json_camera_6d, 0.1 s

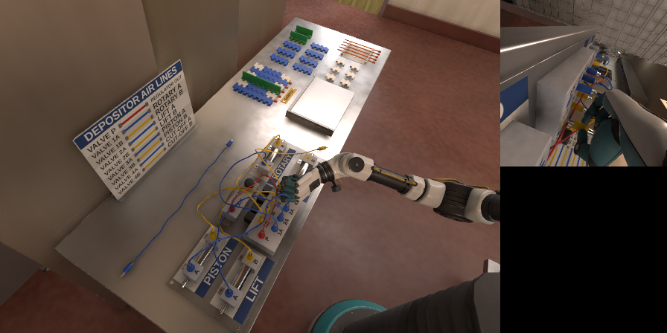R 86 67 900, -90 -8 43, -34 74 -58, 2, tips 17 34 107, 18 56 109, 7 45 62, -10 43 56, -22 42 51. Base. Camera 1688, 7 -58 -81
{"arm": {"position": [0.086, 0.067, 0.900], "rotation": [0.272, 0.669, 0.692, -0.337, 0.740, -0.582], "gripper": 0.002, "thumb": [0.017, 0.034, 0.107], "index": [0.018, 0.056, 0.109], "middle": [0.007, 0.045, 0.062], "ring": [-0.010, 0.043, 0.056], "little": [-0.022, 0.042, 0.051]}, "base": [0.000, 0.000, 0.000]}

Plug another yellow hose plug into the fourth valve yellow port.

{"arm": {"position": [0.087, 0.067, 0.900], "rotation": [0.239, 0.689, 0.684, -0.342, 0.719, -0.605], "gripper": 0.000, "thumb": [0.018, 0.040, 0.104], "index": [0.019, 0.050, 0.106], "middle": [0.007, 0.045, 0.063], "ring": [-0.010, 0.043, 0.056], "little": [-0.022, 0.042, 0.051]}, "base": [0.000, 0.000, 0.000]}
